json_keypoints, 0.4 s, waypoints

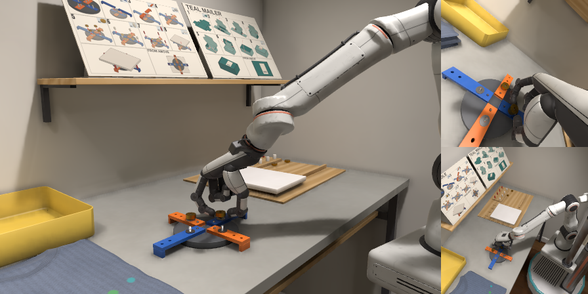R 437 421 27, 0 0 -100, 97 23 -1, 8, tips 10 45 155, 39 85 156, 9 63 95, -15 60 85, -31 58 77. Base. Camera -263 913 358, 81 -56 -18, -57 -82 0
{"arm": {"points": [438.0, 421.0, 147.0, 423.9, 417.4, 27.1, 451.0, 423.8, 27.0], "thumb": [10.1, 45.0, 154.6], "index": [38.9, 85.4, 155.9], "middle": [9.1, 62.9, 95.1], "ring": [-14.6, 59.8, 85.4], "little": [-31.2, 57.8, 76.9]}, "base": [0.0, 0.0, 0.000]}

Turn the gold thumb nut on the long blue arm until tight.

{"arm": {"points": [437.9, 421.1, 147.0, 427.6, 418.3, 27.1, 447.1, 422.8, 27.0], "thumb": [14.5, 54.8, 153.2], "index": [35.5, 76.5, 153.7], "middle": [9.1, 62.9, 97.5], "ring": [-14.6, 58.8, 86.9], "little": [-30.9, 57.9, 77.7]}, "base": [-0.1, 0.0, 0.000]}
